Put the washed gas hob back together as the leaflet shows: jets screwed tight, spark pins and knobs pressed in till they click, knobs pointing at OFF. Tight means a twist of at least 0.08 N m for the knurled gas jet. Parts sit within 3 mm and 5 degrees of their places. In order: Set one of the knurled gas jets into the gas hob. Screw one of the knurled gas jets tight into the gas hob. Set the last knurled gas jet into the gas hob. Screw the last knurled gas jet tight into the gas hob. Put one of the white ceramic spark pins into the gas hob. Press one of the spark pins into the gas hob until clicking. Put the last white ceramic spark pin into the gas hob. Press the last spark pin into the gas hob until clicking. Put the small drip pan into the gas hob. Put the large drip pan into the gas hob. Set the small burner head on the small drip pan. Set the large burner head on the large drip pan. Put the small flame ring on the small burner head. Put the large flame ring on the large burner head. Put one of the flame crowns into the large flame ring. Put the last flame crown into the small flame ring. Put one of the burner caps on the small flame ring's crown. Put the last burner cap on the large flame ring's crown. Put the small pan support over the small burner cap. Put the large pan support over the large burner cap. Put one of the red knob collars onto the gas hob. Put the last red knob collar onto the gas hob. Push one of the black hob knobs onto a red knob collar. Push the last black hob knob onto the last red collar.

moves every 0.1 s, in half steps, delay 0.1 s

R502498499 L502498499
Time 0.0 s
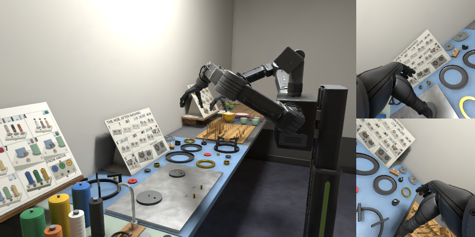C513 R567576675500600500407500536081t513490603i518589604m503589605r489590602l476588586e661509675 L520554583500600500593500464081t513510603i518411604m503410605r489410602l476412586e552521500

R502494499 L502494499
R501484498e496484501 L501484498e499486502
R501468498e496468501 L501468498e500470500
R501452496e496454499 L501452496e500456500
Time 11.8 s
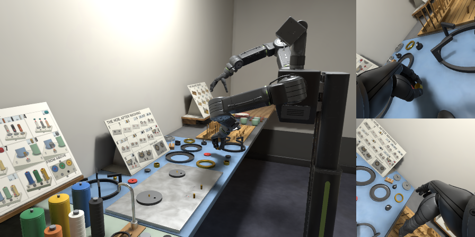C513 R567545675500600500407500536081t513490603i518589604m503589605r489590602l476588586e661478675 L562623630500600501563501422007t513471604i521451606m505451605r492466548l482466544e548549547

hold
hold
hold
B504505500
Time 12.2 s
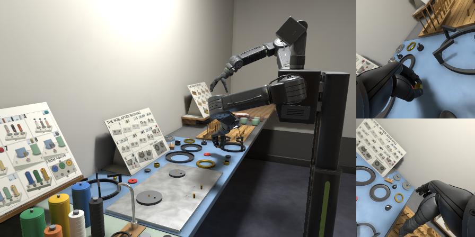C513 R567545675500600500407500536081t513490603i518589604m503589605r489590602l476588586e661478675 L562622630500600500563500422007t513471604i521451606m505451605r491465547l482465543e548549547

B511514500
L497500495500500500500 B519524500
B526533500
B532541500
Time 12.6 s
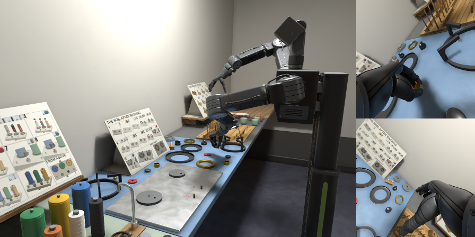C513 R560545671500600500407500536081t513490603i518589604m503589605r489590602l476588586e650478669 L555622626499600500563500422007t513471604i521451606m505451605r491465547l482465543e538549540

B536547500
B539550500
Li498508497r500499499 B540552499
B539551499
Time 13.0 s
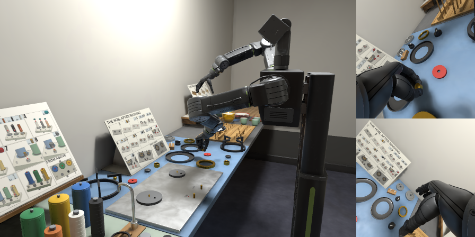C513 R537545657500600500407500536081t513490603i518589604m503589605r489590602l476588586e628478656 L532622612500600500562500422007t513471604i521451606m505451605r491465547l482465543e516549527

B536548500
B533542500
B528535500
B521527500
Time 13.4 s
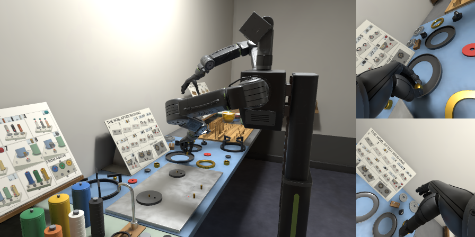C513 R516545644500600500407500536081t513490603i518589604m503589605r489590602l476588586e609478644 L511622599500600500562500422007t513471604i520452605m505451605r491464547l482465543e496549516

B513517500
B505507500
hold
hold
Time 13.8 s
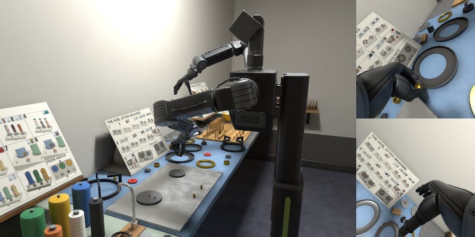C513 R509545640500600500407500536081t513490603i518589604m503589605r489590602l476588586e604478641 L504622595500600501562500422007t513471604i520452605m505451605r491464547l482465543e491549513

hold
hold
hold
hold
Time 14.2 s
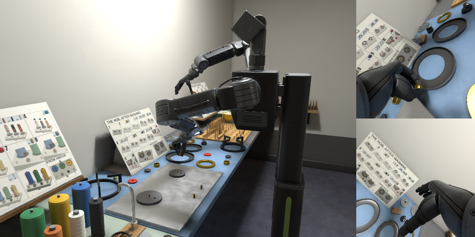C513 R511545641500600500407500536081t513490603i518589604m503589605r489590602l476588586e604478641 L505622596500600500562500422007t513471604i520452605m505451605r491464547l482465543e491549513

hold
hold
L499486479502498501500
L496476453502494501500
